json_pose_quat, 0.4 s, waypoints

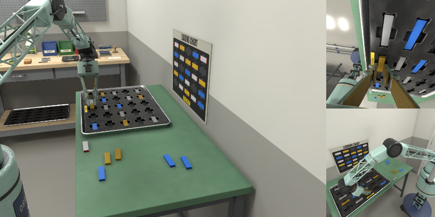R 399 741 54, -1 -57 -82, 100 -1 0, 21. Base. Camera 380 -812 651, 26 88 -39, 96 -28 0
{"arm": {"position": [0.399, 0.741, 0.054], "rotation": [0.210, 0.676, 0.673, -0.214], "gripper": 0.021}, "base": [0.000, 0.000, 0.000]}

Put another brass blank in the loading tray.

{"arm": {"position": [0.399, 0.741, 0.035], "rotation": [0.211, 0.676, 0.672, -0.214], "gripper": 0.010}}
